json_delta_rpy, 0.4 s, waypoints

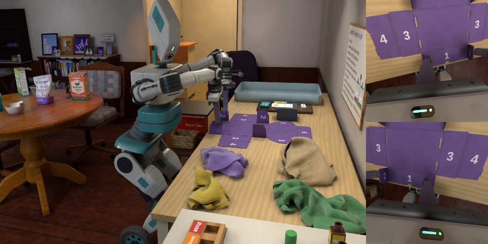R 396 -90 71, 2 21 -98, 3 -98 -21, 0. L 391 111 72, 3 -21 -98, 2 -98 21, 0. Base. Camera 793 -1705 609, -32 89 -31, 94 33 -3

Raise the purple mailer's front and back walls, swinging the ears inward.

{"right": {"position": {"x": -0.5, "y": -13.5, "z": 28.9}, "rotation": {"roll": -6.8, "pitch": -3.4, "yaw": -0.7}}, "left": {"position": {"x": -1.0, "y": 15.0, "z": 28.6}, "rotation": {"roll": 7.0, "pitch": -2.9, "yaw": 0.5}}}
